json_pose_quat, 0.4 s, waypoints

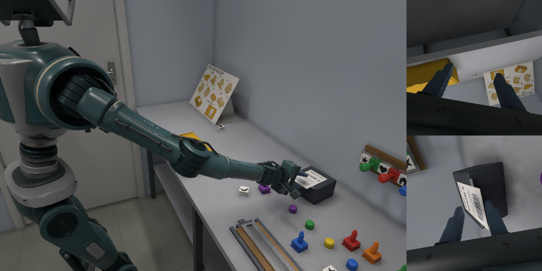R 663 -540 849, 88 -18 -44, -43 9 -90, 36. L 368 219 891, 75 -6 -66, 42 81 40, 70. Base. Camera -186 -926 1456, 61 66 -44, 73 -68 0
{"right": {"position": [0.663, -0.540, 0.849], "rotation": [0.333, -0.534, 0.661, -0.409], "gripper": 0.036}, "left": {"position": [0.368, 0.219, 0.891], "rotation": [0.398, 0.290, 0.865, 0.099], "gripper": 0.070}, "base": [0.000, 0.000, 0.000]}

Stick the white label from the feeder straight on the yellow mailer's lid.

{"right": {"position": [0.666, -0.540, 0.850], "gripper": 0.030}, "left": {"position": [0.368, 0.218, 0.891]}}
